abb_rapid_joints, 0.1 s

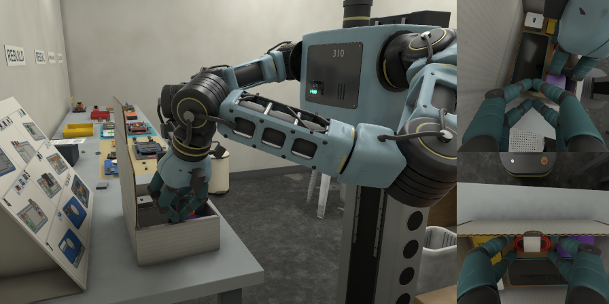R joints 75 5 -83 71 74 -90 -25, 493 30 868, 0 0 -100, 0 100 0, 52, tips 18 -35 131, 19 34 131, -19 34 131, -19 -35 131. L joints 52 37 -46 90 77 -85 50, 538 128 914, 9 -46 -88, -98 -20 0, 0, tips 19 5 131, 19 -8 130, -19 -7 130, -19 6 130. Torso joints 675. Base. Camera 669 689 1166, -37 -89 -26, -92 38 0
T_ROB_R: MoveAbsJ [75.0,5.5,-82.9,71.2,74.1,-90.2,-25.5], vmax, fine, tool0;
T_ROB_R: g_MoveTo 52.2;
T_ROB_R: Set_thumb [18.3,-34.7,131.2];
T_ROB_R: Set_index [18.6,33.7,131.0];
T_ROB_R: Set_middle [-18.6,33.7,131.0];
T_ROB_R: Set_ring [-18.6,-35.5,131.1];
T_ROB_L: MoveAbsJ [51.9,37.2,-45.6,90.4,77.3,-85.3,50.0], vmax, fine, tool0;
T_ROB_L: g_MoveTo 0.0;
T_ROB_L: Set_thumb [18.6,5.2,130.6];
T_ROB_L: Set_index [18.6,-8.0,130.4];
T_ROB_L: Set_middle [-18.6,-6.7,129.7];
T_ROB_L: Set_ring [-18.6,6.2,129.6];
Set_torso [674.5];
Set_base [0.0,0.0,0.0];

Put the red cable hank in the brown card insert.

T_ROB_R: MoveAbsJ [75.0,5.2,-82.9,70.7,74.1,-90.1,-25.7], vmax, fine, tool0;
T_ROB_R: g_MoveTo 49.8;
T_ROB_R: Set_thumb [19.3,-33.6,131.2];
T_ROB_R: Set_index [18.6,32.6,130.9];
T_ROB_R: Set_middle [-18.6,32.7,130.8];
T_ROB_R: Set_ring [-18.6,-32.8,131.1];
T_ROB_L: MoveAbsJ [51.6,37.1,-45.6,90.1,77.3,-85.0,49.8], vmax, fine, tool0;
T_ROB_L: Set_thumb [18.6,3.0,129.8];
T_ROB_L: Set_index [18.6,-4.6,128.8];
T_ROB_L: Set_middle [-18.6,-3.4,128.7];
T_ROB_L: Set_ring [-18.6,3.4,128.7];
